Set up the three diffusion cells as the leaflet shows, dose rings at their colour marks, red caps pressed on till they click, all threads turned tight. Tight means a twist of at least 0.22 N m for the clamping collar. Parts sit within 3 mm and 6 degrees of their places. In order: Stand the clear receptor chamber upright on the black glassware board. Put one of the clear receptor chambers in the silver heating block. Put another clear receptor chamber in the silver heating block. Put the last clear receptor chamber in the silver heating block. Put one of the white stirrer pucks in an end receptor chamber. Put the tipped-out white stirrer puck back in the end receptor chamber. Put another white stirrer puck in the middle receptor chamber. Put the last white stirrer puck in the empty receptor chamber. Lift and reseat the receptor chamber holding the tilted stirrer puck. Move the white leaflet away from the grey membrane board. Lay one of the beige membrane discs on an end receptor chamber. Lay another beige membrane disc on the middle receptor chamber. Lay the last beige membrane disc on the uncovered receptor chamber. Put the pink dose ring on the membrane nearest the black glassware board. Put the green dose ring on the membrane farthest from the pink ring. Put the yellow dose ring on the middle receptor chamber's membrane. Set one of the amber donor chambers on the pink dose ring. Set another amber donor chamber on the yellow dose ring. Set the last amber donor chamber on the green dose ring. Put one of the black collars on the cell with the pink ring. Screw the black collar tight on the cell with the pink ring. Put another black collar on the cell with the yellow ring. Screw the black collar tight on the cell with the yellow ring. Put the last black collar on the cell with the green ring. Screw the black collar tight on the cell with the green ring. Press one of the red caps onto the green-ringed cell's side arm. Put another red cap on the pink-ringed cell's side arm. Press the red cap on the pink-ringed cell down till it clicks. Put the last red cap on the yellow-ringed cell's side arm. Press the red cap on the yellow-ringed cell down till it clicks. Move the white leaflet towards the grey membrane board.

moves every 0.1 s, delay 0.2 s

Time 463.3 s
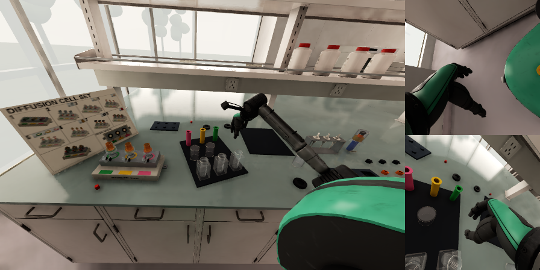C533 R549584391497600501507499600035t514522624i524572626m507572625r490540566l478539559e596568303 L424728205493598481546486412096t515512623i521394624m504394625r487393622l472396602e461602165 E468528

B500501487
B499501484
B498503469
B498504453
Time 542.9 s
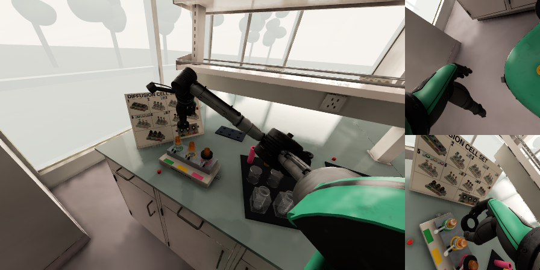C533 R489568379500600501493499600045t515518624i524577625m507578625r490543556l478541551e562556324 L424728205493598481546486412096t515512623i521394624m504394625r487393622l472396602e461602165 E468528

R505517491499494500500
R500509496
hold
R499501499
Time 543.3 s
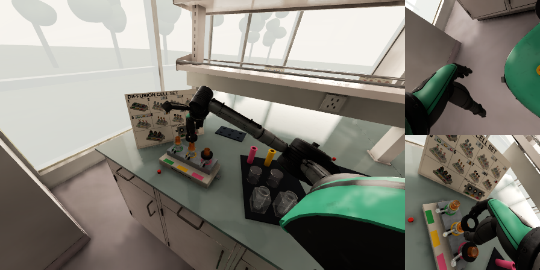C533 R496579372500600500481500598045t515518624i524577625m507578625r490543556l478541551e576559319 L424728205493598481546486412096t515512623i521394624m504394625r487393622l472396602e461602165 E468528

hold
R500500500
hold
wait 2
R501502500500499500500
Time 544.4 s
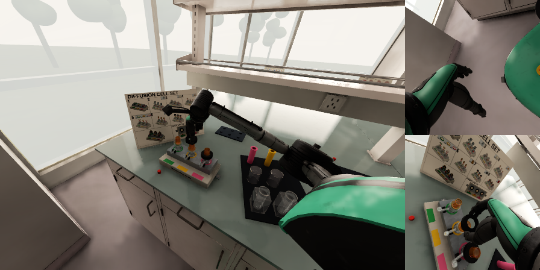C533 R496581372500600501481499598045t515518624i524577625m507578625r490543556l478541551e577560318 L424728205493598481546486412096t515512623i521394624m504394625r487393622l472396602e461602165 E468528

R501506501
R501505500501500500500
R501505500
R500506500
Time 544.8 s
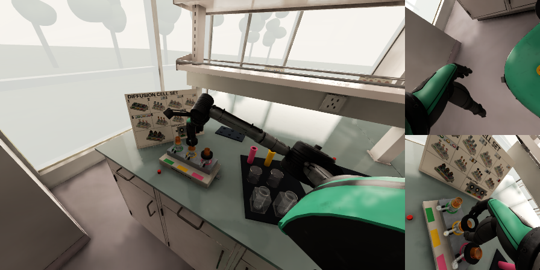C533 R497584373500600501481499598045t515518624i524577625m507578625r490543556l478541551e578561318 L424728205493598481546486412096t515512623i521394624m504394625r487393622l472396602e461602165 E468528

R500506500
R500506500
R500506500
R500506500
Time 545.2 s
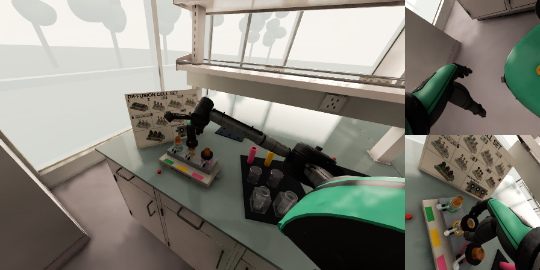C533 R497586373500600502481498598045t515518624i524577625m507578625r490543556l478541551e579561317 L424728205493598481546486412096t515512623i521394624m504394625r487393622l472396602e461602165 E468528

R500506500
R500505500
R500505500
R500506500
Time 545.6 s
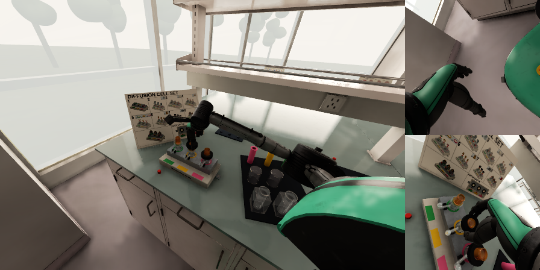C533 R497588373500600502481498598045t515518624i524577625m507578625r490543556l478541551e579562317 L424728205493598481546486412096t515512623i521394624m504394625r487393622l472396602e461602165 E468528

R500506499
R500505499
R500504500
hold
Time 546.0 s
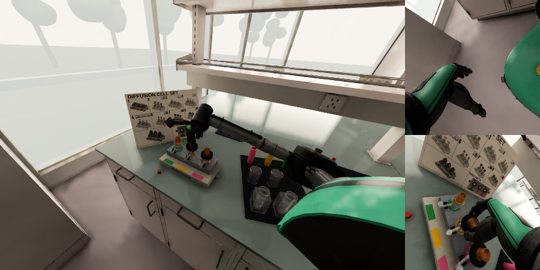C533 R497591373500600502481498598045t515518624i524577625m507578625r490543556l478541551e579563316 L424728205493598481546486412096t515512623i521394624m504394625r487393622l472396602e461602165 E468528

R500500500
hold
hold
hold
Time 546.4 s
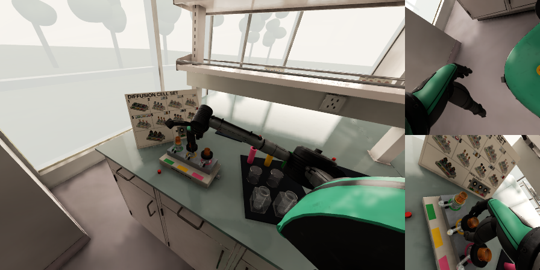C533 R497591373500600502481498598045t515518624i524577625m507578625r490543556l478541551e579563317 L424728205493598481546486412096t515512623i521394624m504394625r487393622l472396602e461602165 E468528

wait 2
R501500501500499500500t501518497i499490499m499491498
R501500500500495500500t500508499i500496499m500496499
R500500500500478500500t500499500i500501500m500501500
R500500499500459500500i500501500
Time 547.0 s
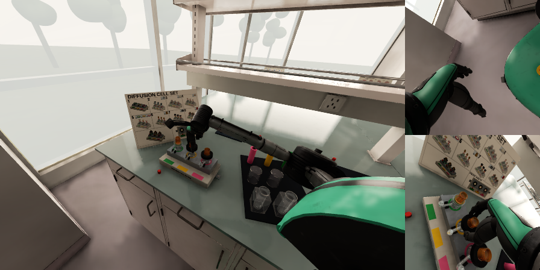C533 R497591373500600502480498598045t515518624i524577625m506578625r490543556l478541551e579563316 L424728205493598481546486412096t515512623i521394624m504394625r487393622l472396602e461602165 E468528

R501500500500449500500t499498500i500501500m500502500
R501499499500446500500t499498500i500501500m500502500
R500499500500446500500t499497500i500502500m500503500
R499498500501447501500i500502500m500501500
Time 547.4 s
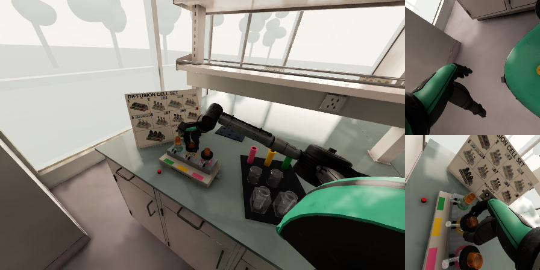C533 R497592372501600501437500578049t516516624i524580625m506580625r490543556l478541551e586560314 L424728205493598481546486412096t515512623i521394624m504394625r487393622l472396602e461602165 E468528

R499499500500447501500i500501500r500499501l500500501
R500499500500447500500t500499500r500499502l500499502
R500499500500446500500l500499504
R500499500501446499500r500499505l500500503
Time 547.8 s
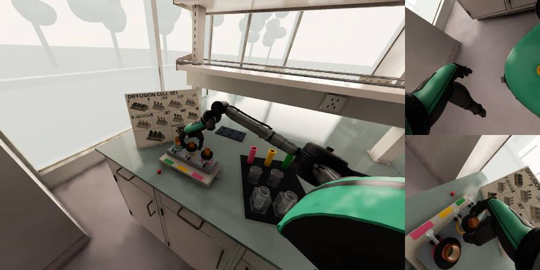C533 R497592372500600501400500504054t515513624i524582625m506582625r490542557l478541552e578560318 L424728205493598481546486412096t515512623i521394624m504394625r487393622l472396602e461602165 E468528

R500499500501446499500r500499504l500500503
R500499499500450499500
R500499499500468499500r500500502l500500502
R500499500500487499500r500500502
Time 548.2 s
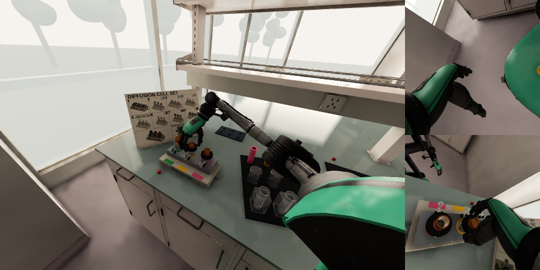C533 R497591372499600502420501441054t515513624i524582625m506582625r490541561l478541556e563558323 L424728205493598481546486412096t515512623i521394624m504394625r487393622l472396602e461602165 E468528

Rr500500502l501500501
Rr500500502
Rr500500502l501499501
hold
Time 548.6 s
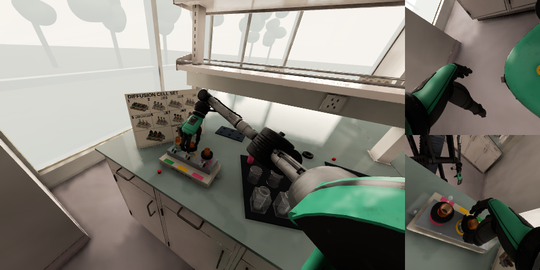C533 R497591372499600501440500420054t515512624i524582625m506582625r490541564l478541558e553555326 L424728205493598481546486412096t515512623i521394624m504394625r487393622l472396602e461602165 E468528

R499499501500501499500t500505500i500495500m500495500r500499501l500499502
R499499502
R499499502499514499500t500505500i500495500m500495500
R499500502499535500500t500501500i500499500m500499500e536511494
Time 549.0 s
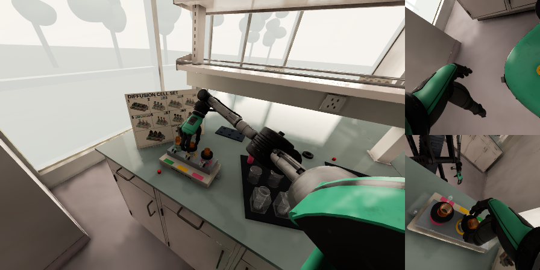C533 R497591372500600501439501421048t516515624i524578625m506579626r490540566l478539560e553554326 L424728205493598481546486412096t515512623i521394624m504394625r487393622l472396602e461602165 E468528

R501500501500551500500t500511499i499496500m500495499r500500499l501500499
R501500500500557501500t501521496i499491498m500490497r500500497l501500497
R500500500500558501500t502527494i498486498m500486496
R499500500500557501500r500500497l501500497
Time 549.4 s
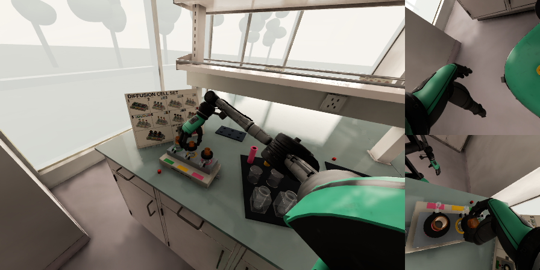C533 R497591373502600501408502461046t515517624i524577626m506578626r490540565l479539559e565558323 L424728205493598481546486412096t515512623i521394624m504394625r487393622l472396602e461602165 E468528

R499499500500556501500t503527493i498485497m499485496r500500497
R499500500500556501500r500500497l500500498
R499500500501555501500m500486496r500500497l500500498
R499500500501556501500t503526494i499487498m500487497r500501497l500500498
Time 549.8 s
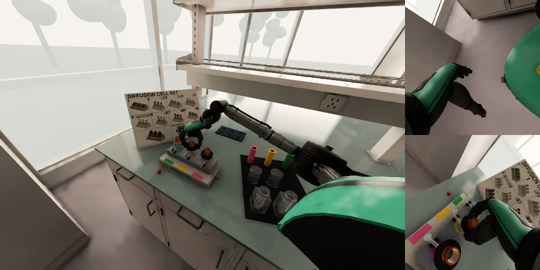C533 R497591373502600500408502540044t515517624i524576625m506577625r490540561l479539556e583559316 L424728205493598481546486412096t515512623i521394624m504394625r487393622l472396602e461602165 E468528

R499500500500557500500t502525495i499488498m500488497l500501498
R499500501500558500500t502524495i498489498m500489497r500501498l500501498
R500500502501558500500t502522495i498490498
R500500502501558499500t502520496m500490497r499501499l500501499e453511512
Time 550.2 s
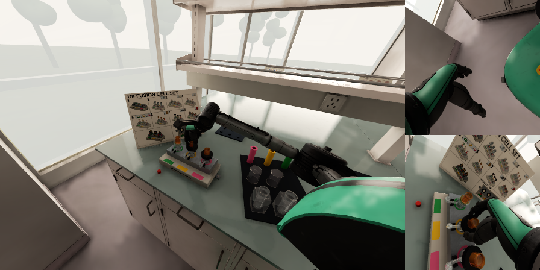C533 R497591373500600500474500597044t515517624i524576625m506577625r490541558l479540553e580561317 L424728205493598481546486412096t515512623i521394624m504394625r487393622l472396602e461602165 E468528

R501499501500548499500i499491498l500501499
R500499501500526499500t503522496i499490499r500501499
R501500501500509499500t503524495i499490498m500490497r500502499
hold
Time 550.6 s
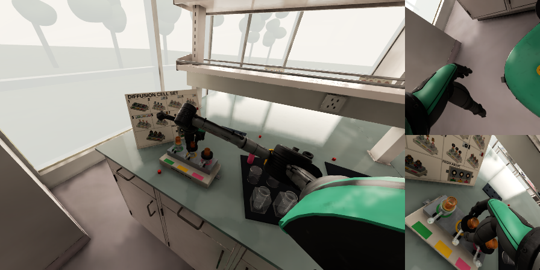C533 R497591373499600501536500593045t515516624i524575625m506576625r490542557l478541551e566565320 L424728205493598481546486412096t515512623i521394624m504394625r487393622l472396602e461602165 E468528

hold
Rt502523495
R501499501500499499500t501513498i499494499m500494499
Rt500501500i500499500m500499500
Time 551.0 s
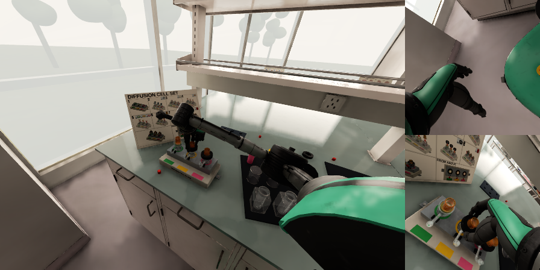C533 R497591373500600501538500593045t515516624i524575625m506576625r490543556l478541551e565565320 L424728205493598481546486412096t515512623i521394624m504394625r487393622l472396602e461602165 E468528

R501500501500488499500t500499500i500501500m500501500
R500500500499467499500t500499500i500502500m500502500
R500500499499450499500t500499500i500503500m500503500
R501500499500443500500t500498500i500503500m500503500
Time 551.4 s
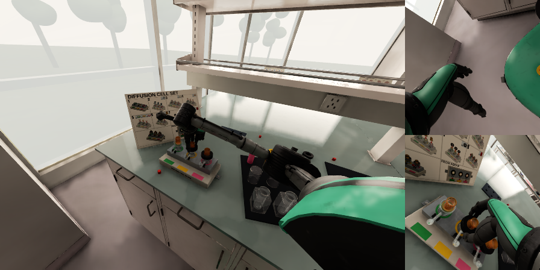C533 R497591374500600501526499597048t516513624i524576625m506577625r490543556l478541551e566565320 L424728205493598481546486412096t515512623i521394624m504394625r487393622l472396602e461602165 E468528

R501500499500442501500t500497500i500503500e540483489
R500500498499441501500t500498500
R500499499499442500500t499500500i500502500m500501500r500499502l500499501
R500499500500444501500r500500504l500499504
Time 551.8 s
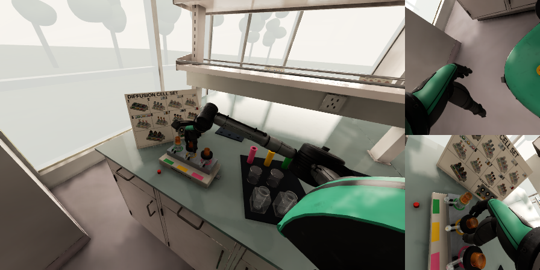C533 R497591373501600500449500586054t516511624i524580625m506580625r490543556l478541551e582560316 L424728205493598481546486412096t515512623i521394624m504394625r487393622l472396602e461602165 E468528

R500499500500444501500t500501500r500499504l500499503
R500499500499443501500t500501500r500497504l501499505
R500499500499442501500r500498504l501499504
R499499500499441501500r500498503l501499504
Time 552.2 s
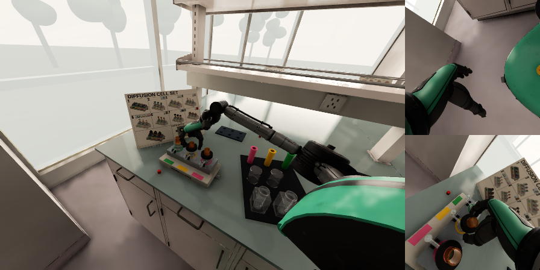C533 R497591373502600501401502514055t515512624i524581625m506581625r490541561l478540555e581559317 L424728205493598481546486412096t515512623i521394624m504394625r487393622l472396602e461602165 E468528

R499499499499441500500r500500502l500500502
R500499499499441500500r500500502
R500499499499450500500
R500498499500471499500r500500502
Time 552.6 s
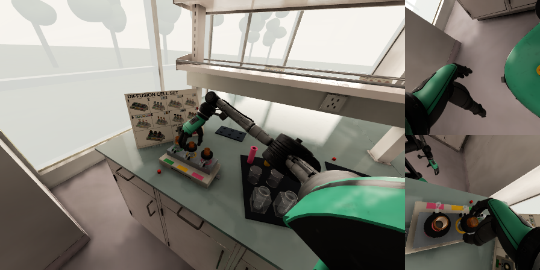C533 R497591373500600501423501436054t515512624i524581625m506581625r490540564l478539559e559556324 L424728205493598481546486412096t515512623i521394624m504394625r487393622l472396602e461602165 E468528

R500499499500490499500
R501499499
hold
Rt500505500i500495500m500496500
